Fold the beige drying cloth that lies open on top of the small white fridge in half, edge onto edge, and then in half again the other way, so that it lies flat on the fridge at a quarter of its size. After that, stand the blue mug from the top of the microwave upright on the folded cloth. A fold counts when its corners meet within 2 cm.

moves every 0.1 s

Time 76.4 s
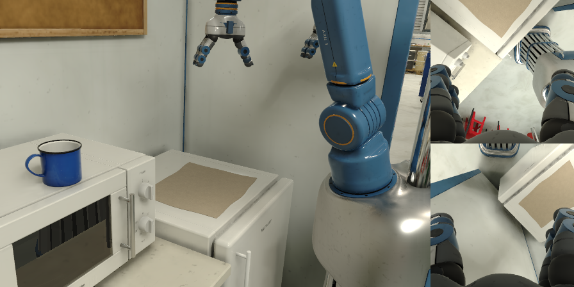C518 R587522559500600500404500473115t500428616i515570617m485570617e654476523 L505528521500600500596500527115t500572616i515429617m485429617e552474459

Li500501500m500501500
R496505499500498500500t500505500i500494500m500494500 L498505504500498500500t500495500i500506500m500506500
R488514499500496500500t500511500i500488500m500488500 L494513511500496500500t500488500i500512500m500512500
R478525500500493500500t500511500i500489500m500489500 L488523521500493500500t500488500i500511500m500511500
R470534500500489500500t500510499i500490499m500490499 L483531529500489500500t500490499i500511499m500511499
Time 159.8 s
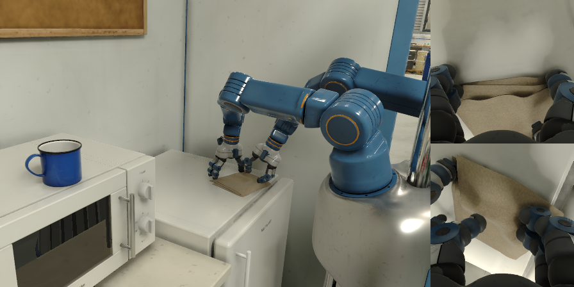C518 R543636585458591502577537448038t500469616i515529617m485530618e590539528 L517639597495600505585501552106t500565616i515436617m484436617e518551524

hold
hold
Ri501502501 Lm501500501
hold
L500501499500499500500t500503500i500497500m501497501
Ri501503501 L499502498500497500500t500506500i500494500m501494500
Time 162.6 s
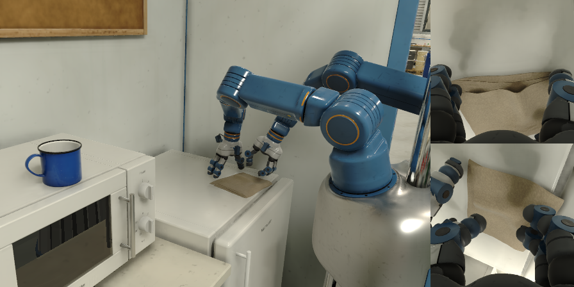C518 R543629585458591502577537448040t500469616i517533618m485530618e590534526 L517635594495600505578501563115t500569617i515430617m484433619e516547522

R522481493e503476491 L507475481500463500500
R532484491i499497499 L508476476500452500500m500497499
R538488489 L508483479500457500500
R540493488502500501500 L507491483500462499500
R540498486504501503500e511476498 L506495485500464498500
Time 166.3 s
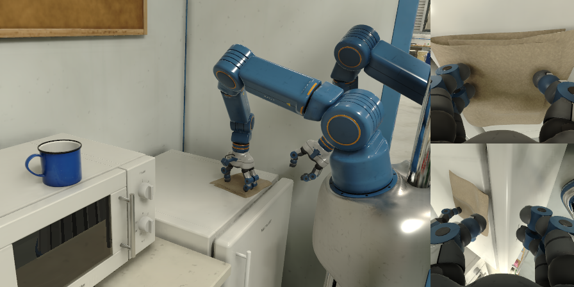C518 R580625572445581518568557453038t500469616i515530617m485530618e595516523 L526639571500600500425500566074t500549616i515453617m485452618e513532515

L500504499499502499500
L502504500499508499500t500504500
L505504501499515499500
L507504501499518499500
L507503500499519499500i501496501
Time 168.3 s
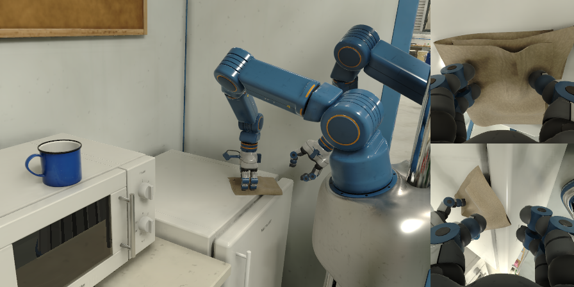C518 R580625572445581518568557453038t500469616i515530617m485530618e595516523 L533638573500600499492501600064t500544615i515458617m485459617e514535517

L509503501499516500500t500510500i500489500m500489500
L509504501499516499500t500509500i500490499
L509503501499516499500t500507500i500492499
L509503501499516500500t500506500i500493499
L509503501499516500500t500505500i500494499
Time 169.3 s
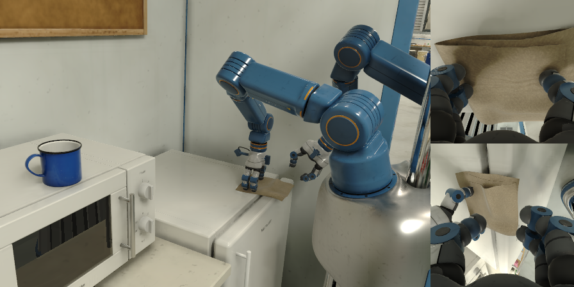C518 R580625572445581518568557453038t500469616i515530617m485530618e595516523 L542639575500600500546500589083t500555616i515449617m485451618e516537520

Lt500487500i500509500
hold
L499503498498501501500t500493499i500505499m500505499
Li500504500
Lt500496500
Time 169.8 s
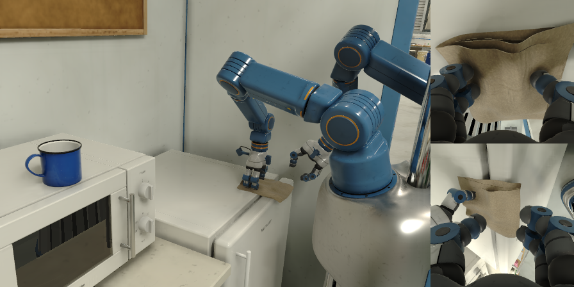C518 R580625572445581518568557453038t500469616i515530617m485530618e595516523 L542639575500600500549500587063t500545615i515458617m485460617e516537520

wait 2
Lt500498500i500501500
hold
Lm500500501
hold
Lt500499500
hold
Rt500498500i500501500m500502500
R500502500500500501500t500493500i500507500m500507500 L501503497i501500500m500499500
R500505500501501501500 L503503496i500499500m500498500
R499506500501501501500 L505503495m500497500
R499506499501500501500 L506503494t500498501
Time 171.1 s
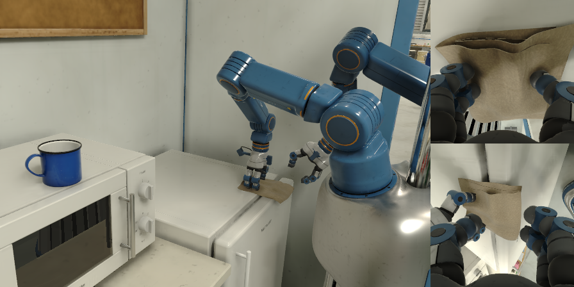C518 R580626572444581519567558453048t500464616i515534617m485535618e595518523 L543639575500600500549500587064t500545615i515458617m485460618e516537520

R500506499501500502500 L505503495m500498500
R500506499 L503502497t500498501m500498500
R500506500501500501500 L501496498t500498501m500499500
R499507499501500502500 L501487498
R499507499 L503479497502495501500t500498500
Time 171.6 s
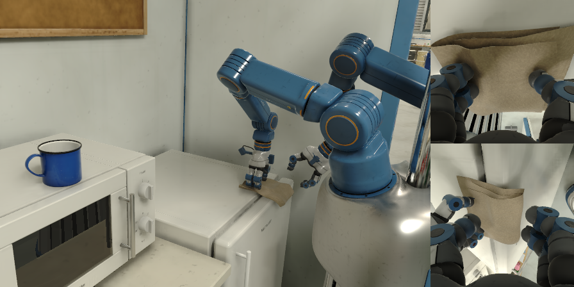C518 R580630572441578520565561454052t500462616i515537617m485536618e593522524 L545636573500600499549501587063t500543616i515458617m485458617e516534519

R500506499501500501500 L505475493506489501500t500500499
R500506499501501502500 L508480489511482501500
R500506499501501502500 L510487485514476501500t500501500e501474488
R500506499501500501500 L511492483515473501500e501481490
R500507499501500501500 L512494482515472501500e498490492
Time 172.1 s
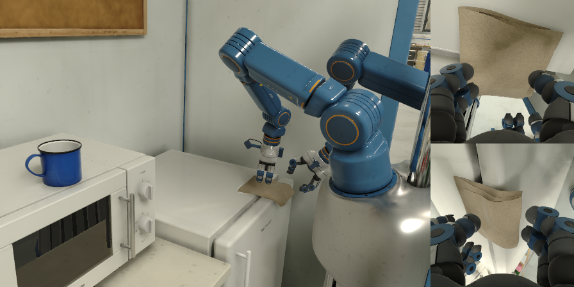C518 R580633572439576522563563454052t500462616i515537617m485536618e592526525 L549627568494599516521485597063t500543616i515458617m485458617e517521513

R499507499501500502500 L513494482516473501500
R499506499501500502500 L512493484517473501500
R500507499 L512495485516472501500
R500506499501501501500 L513496486516472500500
R500506500501501502500 L514499487517472501500
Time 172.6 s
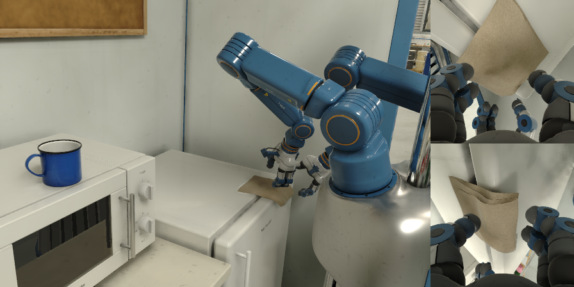C518 R579638571437574524561566455052t500462616i515537617m485536618e591530526 L557624558475589539469454583064t500544616i515458617m485458617e515526515

R500507499501500502500 L515503487517472501500e509542527
R500507499 L516509489516472501500e515551531
R499506499501500501500 L517514492516472501500e525554534
R500506500501500501500e498504500 L516520494515474502500e530555530
R500506500501500502500e499508502 L516525495513478502500
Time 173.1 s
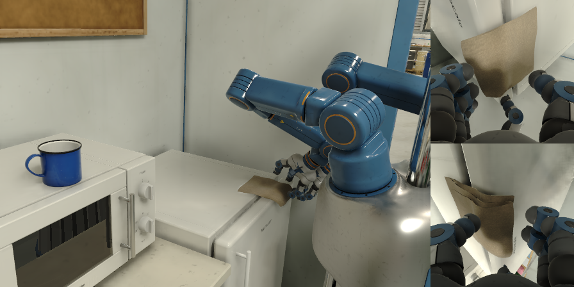C518 R579641571436572525559568456052t500462616i515537617m485536618e590535527 L566630553450574545438433541064t500544616i515458617m485458617e525553531

R500505499 L511527496508485501500
R500505499501501501500 L504525498504493500500
R500505499 L500522498
R499504499501500501500 L500519499
R499503500 L501512500
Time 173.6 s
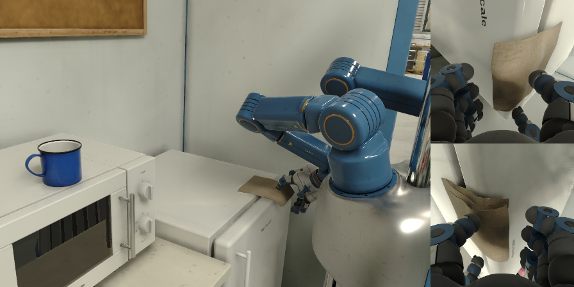C518 R579644571434570526557570457052t500462616i515537617m485536618e590538528 L569643552443570543434430526064t500544616i515458617m485458617e532568535

L500504500
R500500499
hold
Rt500498500i500501500m500501500 Lt500502500i500499500m500498500
R496501500t500493500i500507500m500507500 L496501500
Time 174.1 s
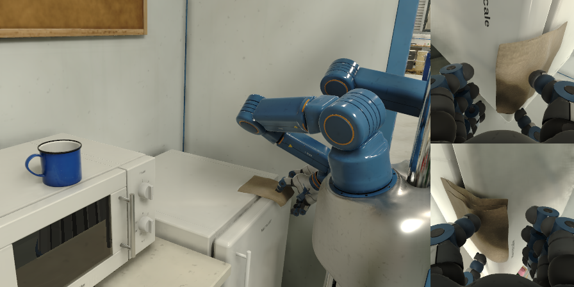C518 R579645571434570526557570457052t500462616i515537617m485537618e590539528 L569644552443570543434430526064t500544616i515457617m485458617e532569535

R490502500t500493500 L490503500
R487502500t500494500i500506500m500506500 L487503501i500499500
R487502502 L487502502
R489501504 L489501503
R490500505 L490500505
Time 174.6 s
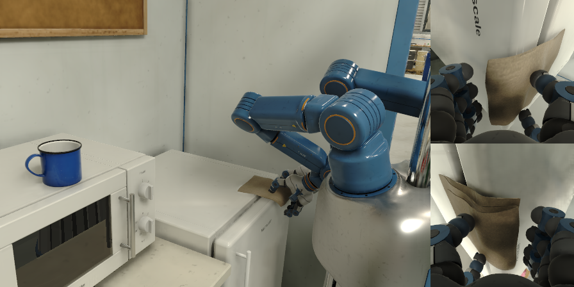C518 R573646571434570526557570457066t500455616i515543617m485543618e589539527 L562646553443570543434430526067t500545616i515457617m485456617e528566532

R490499505 L490500506
R491499505 L490500505
R491499506 L491499505
R492500505 L492499505
R495500503 L495500503
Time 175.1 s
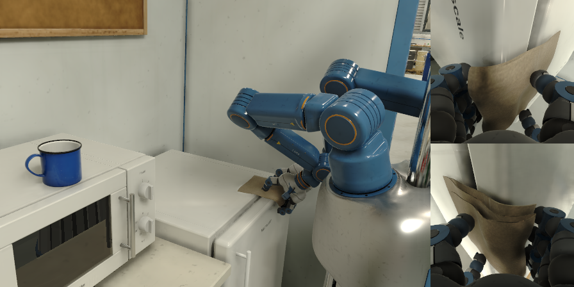C518 R567646574434570526557570457066t500455616i515543617m485543618e589539527 L557646556444570543433430526067t500546616i515457617m485456617e525563530

hold
R500499500 L500499500
hold
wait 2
R500501500t500496500i500505500m500505500 L500501500t500504500i500495500m500495500
R500503500t500490500i500510500m500510500 L499502500t500510500i500490500m500490500
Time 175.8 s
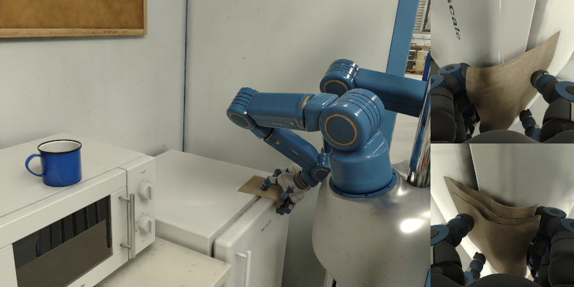C518 R567646575434570526557570457070t500453616i515545617m485545618e589539527 L557646557443570543434430526070t500547616i515455617m485454618e525563530

R499503500 L499503500t500509500
R499503500 L499503500
R499503500 L499503500
R500502500 L500503500
R500501500
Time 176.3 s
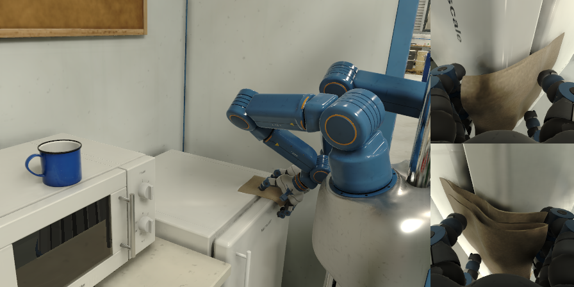C518 R567648575434570526557570457085t500445616i515553617m485553618e589541527 L556648557443570543434430526085t500555616i515447617m485447618e525564529

L500500500
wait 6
R499499500t500503500i500497500m500498500 L499499500t500498500i500503500m500502500
R499498501t500508500i500492500m500493500 L499498501t500492500i500508500m500508500
R498497501t500512500i500488500m500489500 L499498501t500489500i500512500m500512500
Rt500512500i500488500m500489500 L498497500t500489500i500512500m500512500
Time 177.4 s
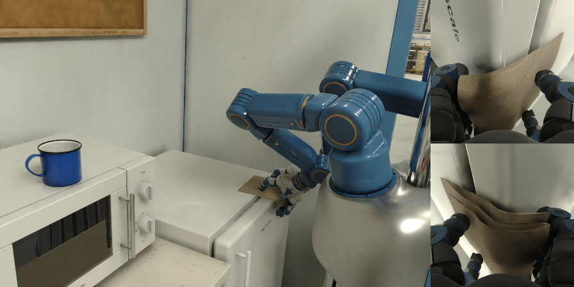C518 R566647575434570526557570457074t500451616i515547617m485548618e589541527 L556647557444570543433430526074t500549616i515453617m485452618e524563529

R500497500t500512500i500488500m500489500 L499497500t500489500i500512500m500512500
R501496499t500512500i500488500m500488500 L501497499t500488500i500512500m500512500
R501496499t500512500i500501500 L501496499t500488500i500499500m500499500
R500496500t500512500m500502500 L501495499t500487500
R500496500t500506500i500498500m500498499 L501496499i500502499m500502499
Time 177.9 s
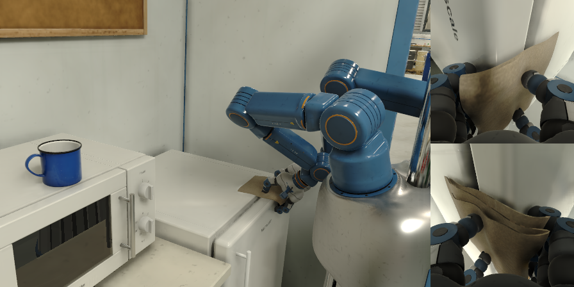C518 R567646575434570526557570457050t500467616i515540618m485539618e589539527 L556645557443570543433430526051t500533616i515459618m485459618e524562529

R501496499t500503498i500492499m500493498 L502497499t500498499i500508499m500508499
R503497498 L502497499t500499498i500510499m500510499
R503497498t500501499i500493499m500493499 L503497498t500498498i500509499m500509499
R502497499 L503497498t500498499
R502497499t500502500i500497500m500496500 L502497498
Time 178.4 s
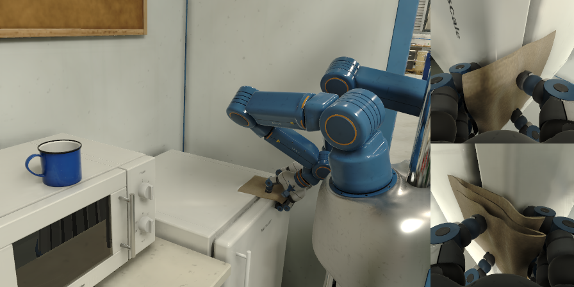C518 R568644574434570526557570457039t500471615i515532617m485532617e589538526 L557644556443570543434430526037t500528615i515468617m485468617e524562530

R502497499 L502497499t500499500i500503500m500503500
R502497498t500502500i500497500m500497500 L502497499t500498500i500503500m500503500
Rt500503499i500496499m500497499 Lt500498501i500502501m500502501
R501499500t500504499i500496499m500496499 Lt500498501i500503501m500503501
Rt500504499i500496499m500496499 Lt500498501i500504501m500504501
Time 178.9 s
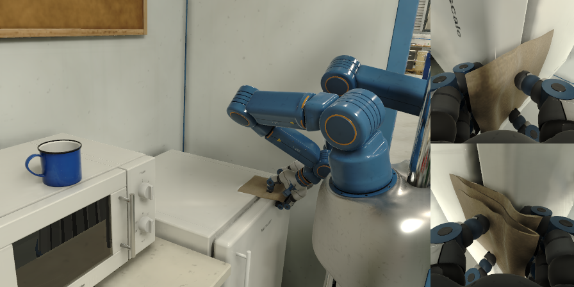C518 R568643574434570526557570457033t500473615i515529617m485529616e589537526 L558643556443570543434430526032t500526615i515471617m485471617e525562530

R500500500t500504499i500496499m500496499 Li500505500m500505500
Lt500497499i500504499m500504499
R500498498t500500501i500499500m500499500 L500498499t500496498i500504498m500504498
R501496497 L502496498i500504498m500504498
R502496497 L503495498t500497499
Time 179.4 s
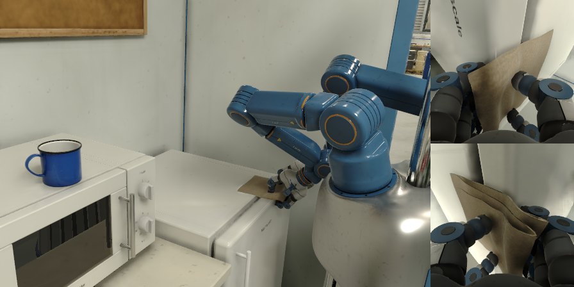C518 R569642573434570526557570457027t500477614i515526616m485526616e589536526 L559642555444570543433430526024t500522614i515476617m485476617e525561530

R503497498t500501500i500499500m500499500
R502498499t500502499i500498500m500498500 L501498499t500503502i500498501m500498501
Rt500498501i500502501m500503501 Lt500502501i500499501m500499501
Rt500499501i500498501m500498501 Lt500497499i500503499m500503499
Rt500501500i500499500m500499500 Lt500502501i500501501m500501501
Rt500499501i500501501m500501501
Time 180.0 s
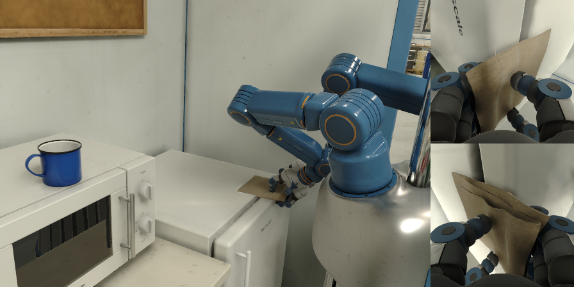C518 R569641573434570526557570457027t500476615i515525617m485525617e589535525 L559641555443570543434430526021t500521615i515477616m485478616e525561530

Rt500499500i500500501m500501500
Rt500506497i500495498m500495498
Rt500504500i500496500m500496500 Lt500495500i500505500m500505500
R501499499t500503501i500496500m500497501 L501499499t500495500i500506500m500506500
R501498499t500501502i500497501m500498501 Lt500495500
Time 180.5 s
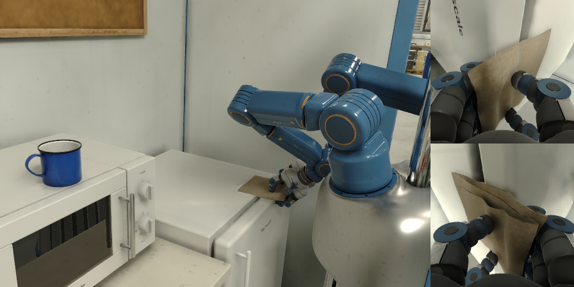C518 R569641573434570526557570457021t500480614i515522617m485523616e589535525 L559641555443570543434430526021t500522616i515478618m485478618e525561530

Rt500503501i500496501m500497501 L501498499t500495500i500506499m500506499
R501498500t500504500i500495500m500495500 Lt500495500i500506499m500506499
Rt500505500i500495500m500495500 L501499500t500495500i500501500m500507501
R501499499t500505500i500494500m500495500 L501498500t500495500m500501500
R501499499t500505500i500494500m500495500 Lt500495500
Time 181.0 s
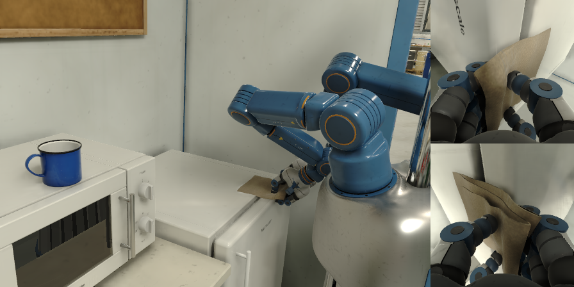C518 R570641573434570526557570457011t500484616i515517618m485518618e589534525 L560641554444570543433430527008t500515616i515484618m485485619e525561531

R501498499t500505500i500493502m500495500 L500499500t500495500
Rt500505500i500493502m500493503 L501499499t500494500m500499499
Rt500505500i500499498m500493502 L501498499t500494499
R500499500t500506500m500492500 L501498499t500494499
R500499500t500504499m500491497 Lt500494498i500504498m500504498
